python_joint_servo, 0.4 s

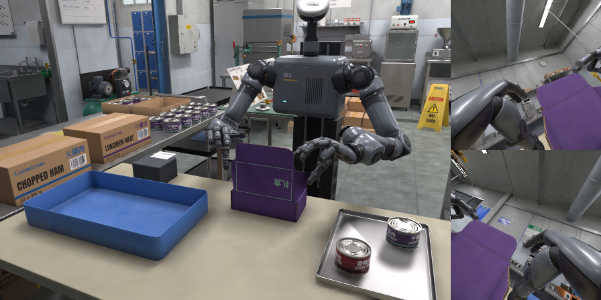R joints 30 23 -31 89 0 -8 41, 723 -20 1026, 68 52 -52, 49 21 85, 90, tips 17 -7 124, 28 100 125, 6 100 125, -13 40 67. L joints 15 34 -7 104 62 -18 -13, 704 221 1024, 72 -46 -52, -53 12 -84, 90, tips 17 7 123, 28 -100 125, 6 -100 124, -13 -40 67. Torso joints 634. Base. Camera 1543 490 1371, -80 -50 -32, -52 85 -2
right.servo_j([0.521, 0.397, -0.538, 1.558, -0.002, -0.141, 0.716])
right.gripper.move(0.090)
right.move_thumb(0.017, -0.007, 0.124)
right.move_index(0.028, 0.100, 0.125)
right.move_middle(0.006, 0.100, 0.125)
right.move_ring(-0.013, 0.040, 0.067)
left.servo_j([0.267, 0.598, -0.124, 1.813, 1.088, -0.306, -0.224])
left.gripper.move(0.090)
left.move_thumb(0.017, 0.007, 0.123)
left.move_index(0.028, -0.100, 0.125)
left.move_middle(0.006, -0.100, 0.124)
left.move_ring(-0.013, -0.040, 0.067)
torso.move(0.634)
base.move(0.000, 0.000, 0.000)

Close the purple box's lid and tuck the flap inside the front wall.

right.servo_j([0.456, 0.239, -0.456, 1.587, -0.076, -0.231, 0.719])
right.move_index(0.029, 0.100, 0.125)
left.servo_j([0.240, 0.365, -0.052, 1.846, 0.812, -0.388, -0.071])
left.move_index(0.029, -0.100, 0.125)
